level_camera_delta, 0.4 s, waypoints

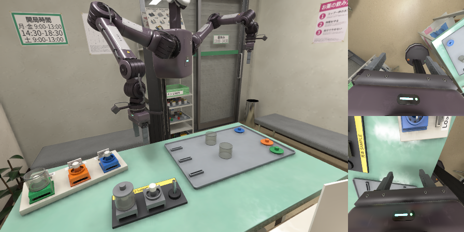R -158 330 642, 0 100 0, -60 0 80, 72. L 522 76 1239, 0 100 0, -38 0 -93, 110. Base. Camera 452, -2 35 94, 100 5 0

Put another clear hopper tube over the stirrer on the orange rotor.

R594512537500500499500 L500500500500500500500 B500500500
